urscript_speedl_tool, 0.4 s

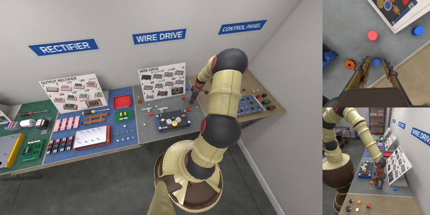R 297 847 583, 0 100 0, 46 0 89, 41. Base. Camera 1730, 0 86 51, 100 0 0

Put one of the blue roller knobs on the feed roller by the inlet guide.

speedl(in_tool([0.000, -0.002, 0.011, 0.01, 0.00, 0.01]), a=5)
rq_move(180)
set_base([0.000, 0.000, 0.000])
